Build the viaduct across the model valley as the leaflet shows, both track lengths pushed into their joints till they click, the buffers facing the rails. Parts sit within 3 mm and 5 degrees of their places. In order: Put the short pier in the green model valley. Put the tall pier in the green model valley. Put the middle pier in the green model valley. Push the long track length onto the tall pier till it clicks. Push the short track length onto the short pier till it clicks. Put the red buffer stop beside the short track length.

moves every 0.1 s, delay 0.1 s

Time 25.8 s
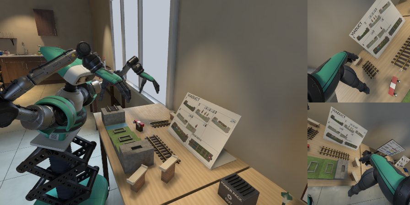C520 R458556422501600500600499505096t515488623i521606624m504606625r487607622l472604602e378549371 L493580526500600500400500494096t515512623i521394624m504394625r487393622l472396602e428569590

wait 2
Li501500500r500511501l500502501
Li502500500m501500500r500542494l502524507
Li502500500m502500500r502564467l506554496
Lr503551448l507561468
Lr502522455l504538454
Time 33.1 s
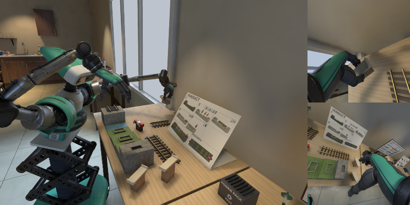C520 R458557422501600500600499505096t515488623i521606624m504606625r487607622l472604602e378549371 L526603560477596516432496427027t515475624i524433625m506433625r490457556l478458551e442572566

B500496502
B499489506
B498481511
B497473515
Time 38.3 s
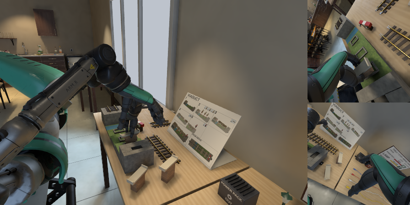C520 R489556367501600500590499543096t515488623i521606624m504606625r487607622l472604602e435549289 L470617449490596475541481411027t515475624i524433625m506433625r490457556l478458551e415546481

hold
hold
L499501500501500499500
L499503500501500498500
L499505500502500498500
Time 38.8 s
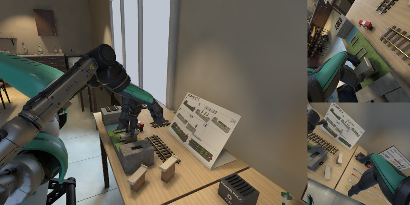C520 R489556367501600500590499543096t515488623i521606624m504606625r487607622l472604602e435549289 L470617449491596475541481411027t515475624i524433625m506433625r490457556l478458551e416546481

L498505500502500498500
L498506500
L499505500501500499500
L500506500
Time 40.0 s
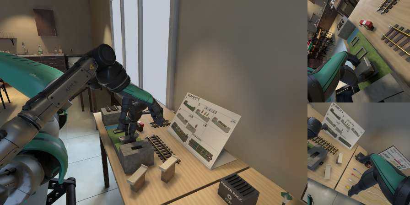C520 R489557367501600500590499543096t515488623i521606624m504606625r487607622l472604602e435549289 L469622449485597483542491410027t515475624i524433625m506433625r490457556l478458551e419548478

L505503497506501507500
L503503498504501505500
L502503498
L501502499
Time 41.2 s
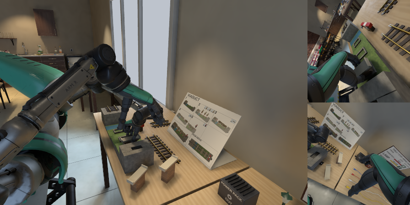C520 R489556367501600500590499543096t515488623i521606624m504606625r487607622l472604602e435549289 L471624448476597490541501409029t515477624i524432626m506432625r490457556l478458551e425552471

L500499500t500502500i500498500m500497500
L499494500t500505500i500495500m500494500r500501502l500501501e498494497
L499490499t500503500i500495500r500503503l500501504
L499483499r500501505l500501503
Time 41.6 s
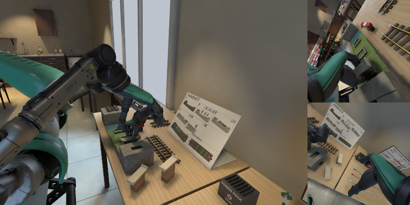C520 R489556367501600500590499543096t515488623i521606624m504606625r487607622l472604602e435549289 L471623448476596490541501409035t515479624i524429626m506429625r490457556l478459551e424551471

L500481500r500501503l501501505
L500482501r500499505l501501504
L500487500r500501505l501501504
L500493499
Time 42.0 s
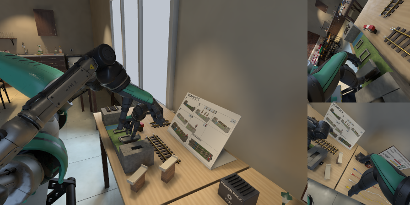C520 R489556367501600500590499543096t515488623i521606624m504606625r487607622l472604602e435549289 L471616448476597490541501409041t515481624i524425626m506425625r490459561l478460557e423548471

Lr500500502
Lr500500501l500500501
hold
hold
L502497497500505499500
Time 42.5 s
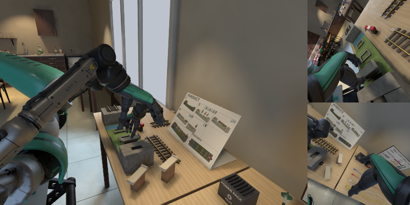C520 R489556367501600500590499543096t515488623i521606624m504606625r487607622l472604602e435549289 L471615448476597490541501409041t515481624i524425626m506425625r490460566l478461560e422548470

L506494494501510499500t500501500i500499500m500499500
L509491491501515499500
L511490490501518499500
L512489489500520498500
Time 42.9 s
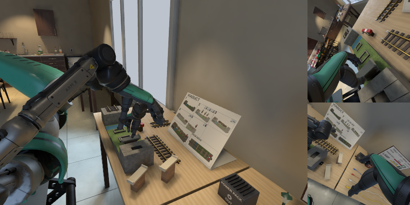C520 R489556367501600500590499543096t515488623i521606624m504606625r487607622l472604602e435549289 L473613446476597493530501405042t515482624i524425626m506425625r490460566l478461560e423547468

L512489488500521498500
L512490488500520498500
L512491488500520498500t500501500i500499500m500499500e501500498
L512491488500520498500
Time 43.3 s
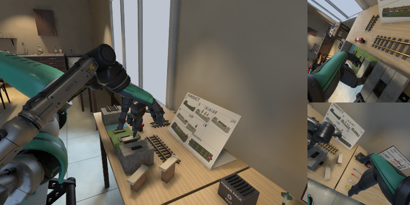C520 R489556367501600500590499543096t515488623i521606624m504606625r487607622l472604602e435549289 L478608442477597500502501400042t515482624i524425626m506424625r490460566l478461560e422545465

L512491489500520498500
L512492489500520498500
L511492489499520498500
L511493488499520498500
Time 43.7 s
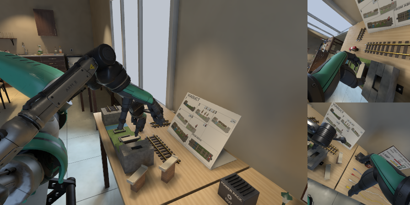C520 R489556367501600500590499543096t515488623i521606624m504606625r487607622l472604602e435549289 L483605437480598506474501403044t515483624i524424626m506424625r490460566l478461560e422545464

L512494489499520498500t500501500i500499500m500499500
L512496489499520498500
L512497489499520498500
L512498488498520498500e497498503
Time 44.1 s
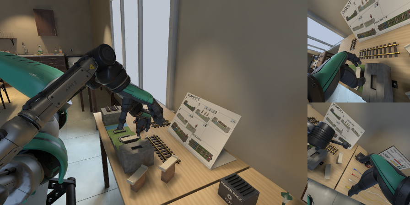C520 R489556367501600500590499543096t515488623i521606624m504606625r487607622l472604602e435549289 L488603432485598510448501415045t515483624i524423626m506423625r490460566l478461560e421544465

L512499489498520498500t500501500i500499500m500499500
L512500489498520498500
L512500489498520498500
L512501489498520499500
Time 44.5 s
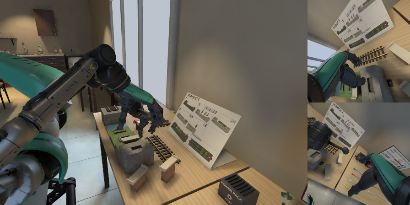C520 R489556367501600500590499543096t515488623i521606624m504606625r487607622l472604602e435549289 L494602427491599511424500435047t515484624i524422626m506422625r490460566l478461560e421544468

L512502489498520499500t500501500i500499500
L512503489498520499500e500504508
L512503489498520498500m500499500e500504508
L512503489497520498500e501506508
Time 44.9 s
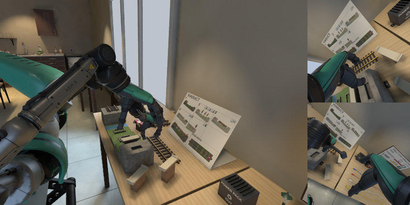C520 R489556367501600500590499543096t515488623i521606624m504606625r487607622l472604602e435549289 L498603423494599511410500456048t514485624i524422626m506422625r490460566l478461560e421546470

L512505489497520499500t501501500
L512505489497520500500
L512504490498520499500
L512504490498520499500
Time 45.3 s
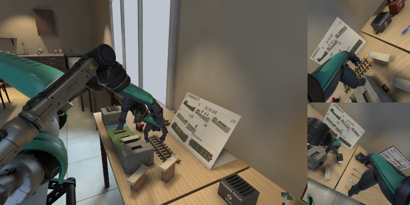C520 R489557367501600500590499543096t515488623i521606624m504606625r487607622l472604602e435549289 L503605418498600509401500483049t515485624i524421626m506421625r490460566l478461560e422550473

L512504489497520500500
L512505489497520500500
L513506489497520500500e506513502
L512506489497520500500e507515501
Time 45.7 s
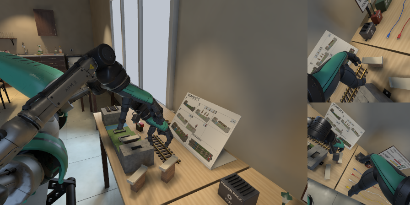C520 R489556367501600500590499543096t515488623i521606624m504606625r487607622l472604602e435549289 L508607414501600506401500512049t515485624i524421626m506421625r490460566l478461560e425556476

L512505488498520500500e509517499
L512506489498520500500e510520497
L513506489498520500500
L512508489497520501500
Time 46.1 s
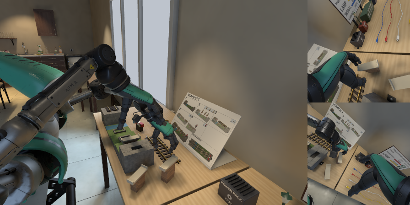C520 R489556367501600500590499543096t515488623i521606624m504606625r487607622l472604602e435549289 L513609409501600503408500539049t515485624i524421626m506421625r490460566l478461560e428562475

L511508489498519501500
L508510491499515500500
L505512495499509500500
L502509498499504500500
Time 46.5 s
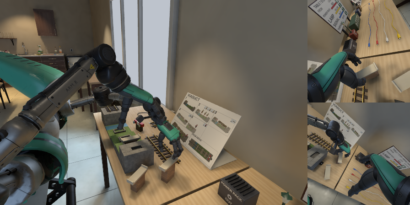C520 R489556367501600500590499543096t515488623i521606624m504606625r487607622l472604602e435549289 L518613404500600501421500561049t515485624i524421626m506421625r490460566l478461560e433571470

L501504500
L500501500
hold
hold
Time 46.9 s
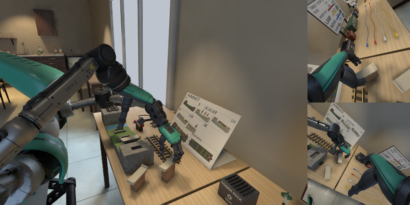C520 R489556367501600500590499543096t515488623i521606624m504606625r487607622l472604602e435549289 L518616404500600500423500564049t515485624i524421626m506421625r490460566l478461560e433573470

hold
L500507500
L500514500500501500500
L500519500
L501518500t500497500i500503500m500503500e500505501
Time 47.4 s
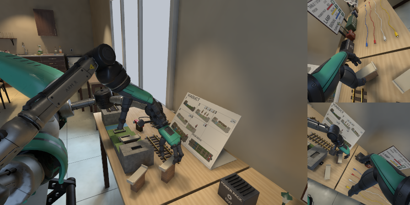C520 R489556367501600500590499543096t515488623i521606624m504606625r487607622l472604602e435549289 L518619404500600500423500564049t515485624i524421626m506421625r490460566l478461560e433575470

L500518500t500495500m500502500
L500515500t500498500i500502500m500502500
L500510500t500495500i500503500m500503500
Lt500501500i500500499m500501500
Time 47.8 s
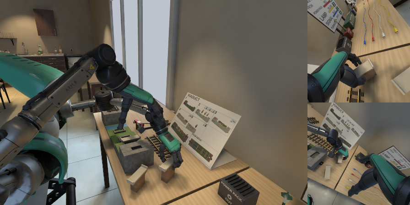C520 R489556367501600500590499543096t515488623i521606624m504606625r487607622l472604602e435549289 L518626404500600500424500564044t515482624i524424626m506423625r490460566l478461560e434577471

hold
Lt500499500i500504500m500503500
Lt500496500m500505500
Lm500505500
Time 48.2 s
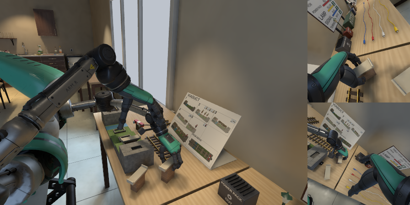C520 R489556367501600500590499543096t515488623i521606624m504606625r487607622l472604602e435549289 L519627404500600500424500564042t515482624i524425625m506425625r490460566l478461560e434578470

Lt500496500i500505500m500505500
Lt500496500i500505500m500505500
Lt499496500i500505500m500505500
Lt499501500i500505500m500505500
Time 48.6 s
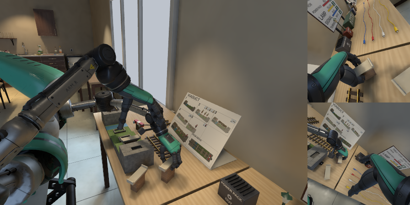C520 R489556367501600500590499543096t515488623i521606624m504606625r487607622l472604602e435549289 L519627404500600500424500564031t516477624i524432625m506432625r490460566l478461560e434578470

Lt500496499i499502499m500502499
Lt501489498i499504499m500504498r500500498l501500498
Lt502481495i499506498m500505497r500500497l501500497
Lt502482495i499507498m500507497
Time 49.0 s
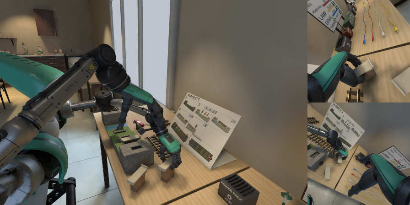C520 R489556367501600500590499543096t515488623i521606624m504606625r487607622l472604602e435549289 L519627404500600500424500564029t515477624i523434625m506434625r490460565l479461559e434578470

Lt501482496i499509498m500509497r500500497l501500497
Lt501484496r500500497
Lm499509497l500500498
Lt501483496r500500497l500500498
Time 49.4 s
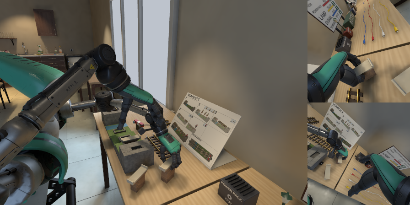C520 R489556367501600500590499543096t515488623i521606624m504606625r487607622l472604602e435549289 L519627404500600500424500564027t515476624i524434626m507433625r490460561l479461556e434578470

hold
L499494500r500499497l500499498
L499485501
L498471502
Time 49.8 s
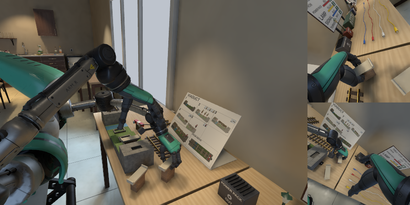C520 R489557367501600500590499543096t515488623i521606624m504606625r487607622l472604602e435549289 L519625404500600500424500564027t515476624i524434626m506434625r490459558l479460553e434578471

L496459505r499499499l500499498
L491451510500501499500e491477509
L485450518500503499500
L478455526500504498500r500499499l500499499
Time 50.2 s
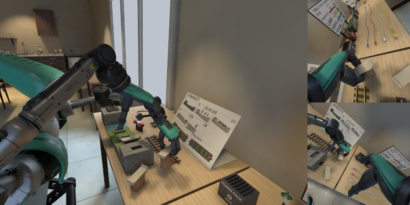C520 R489556367501600500590499543096t515488623i521606624m504606625r487607622l472604602e435549289 L516609407501600500424501565027t515476624i524434626m506434625r490458557l478459551e432571472

L473463534500505498500
L469471539499505498500e473492540
L467478543499505499500e469496541
L465484544499506498500e467503541
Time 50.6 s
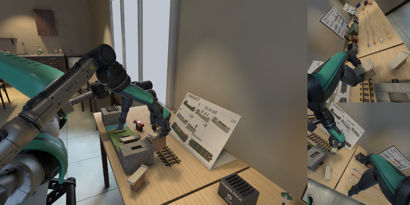C520 R489557367501600500590499543096t515488623i521606624m504606625r487607622l472604602e435549289 L506595421505600499428504570027t515476624i524434626m506434625r490458556l478458550e424566486

L464490545499506498500e464508540
L463494545499506498500e462510537
L463497546499506499500e459512534
L462499546499507498500
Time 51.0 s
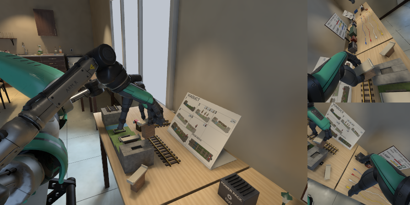C520 R489556367501600501590499543096t515488623i521606624m504606625r487607622l472604602e435549289 L492591439508600497434508575027t515476624i524434626m506434625r490458556l478458550e410568503

L462502546499506498500
L463505545499506498500
L463507545499506499500e456515519
L463508545499506499500e455512515
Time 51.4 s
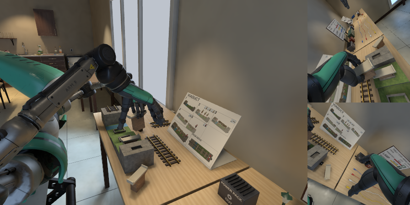C520 R489556367501600500590499543096t515488623i521606624m504606625r487607622l472604602e435549289 L478592458512599495441511580027t515476624i524434626m506434625r490458556l478458550e392575514

L463509545499506498500
L464510545498506498500
L464512545498505498500
L465513545498505499500
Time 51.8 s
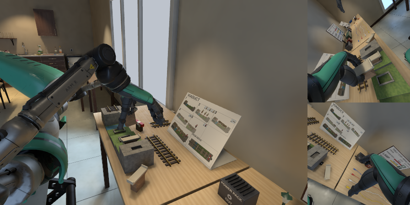C520 R489556367501600500590499543096t515488623i521606624m504606625r487607622l472604602e435549289 L463596476515599492448515584027t515476624i524434626m506434625r490458556l478458550e374580520

L465515545499505499500
L465519544499505498500
L466522543499505498500
L471527538499504499500
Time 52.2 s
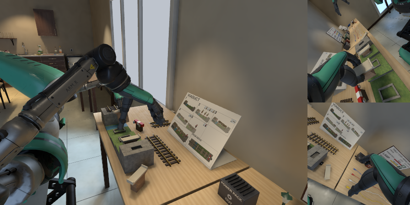C520 R489556367501600500590499543096t515488623i521606624m504606625r487607622l472604602e435549289 L450602494517598489454518587027t515476624i524434626m506434625r490458556l478458550e357585521

L477531530499504499500
L485531520
L493525509
L498517503
